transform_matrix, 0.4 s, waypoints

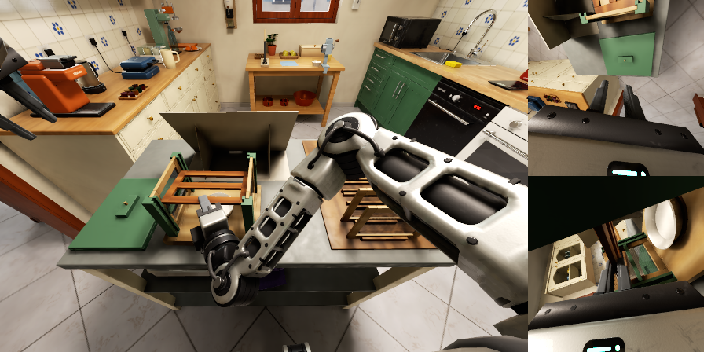R 390 115 153, 91 40 -13, -16 2 -99, 7. L 407 331 368, 36 11 -93, -85 45 -27, 28. Base. Head -5 46. Camera 121 -7 507, 70 -7 -71, -9 -100 0
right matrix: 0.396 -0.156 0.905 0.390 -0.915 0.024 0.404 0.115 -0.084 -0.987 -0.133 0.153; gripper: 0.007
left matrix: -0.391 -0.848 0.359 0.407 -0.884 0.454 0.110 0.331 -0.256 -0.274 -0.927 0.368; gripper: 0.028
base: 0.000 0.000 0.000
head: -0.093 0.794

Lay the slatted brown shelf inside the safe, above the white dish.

right matrix: 0.402 -0.003 0.916 0.389 -0.916 0.001 0.402 0.115 -0.002 -1.000 -0.002 0.123; gripper: 0.000
left matrix: -0.393 -0.847 0.357 0.407 -0.883 0.456 0.110 0.331 -0.256 -0.272 -0.927 0.368
head: -0.091 0.794
